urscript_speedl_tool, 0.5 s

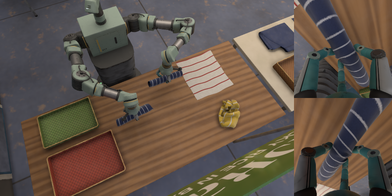R -83 1083 325, 1 100 -2, -46 2 89, 47, tips 0 -38 148, 21 19 145, -20 20 145. L 132 1067 588, 1 100 -3, 41 -3 -91, 45, tips 0 39 148, 19 -18 145, -19 -18 144. Base. Camera 1203, 0 93 37, 100 -1 0

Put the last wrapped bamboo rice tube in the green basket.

speedl(in_tool([0.023, 0.042, -0.023, -0.04, 0.01, 0.08]), a=5) # right
rq_move(197) # right
set_thumb([0.000, 0.000, 0.000]) # right
set_index([0.000, 0.000, 0.000]) # right
set_middle([0.000, 0.000, 0.000]) # right
speedl(in_tool([0.000, 0.000, 0.000, 0.00, 0.00, 0.00]), a=5) # left
rq_move(201) # left
set_thumb([0.000, 0.000, 0.000]) # left
set_index([0.000, 0.000, 0.000]) # left
set_middle([0.000, 0.000, 0.000]) # left
set_base([0.000, 0.000, 0.000])
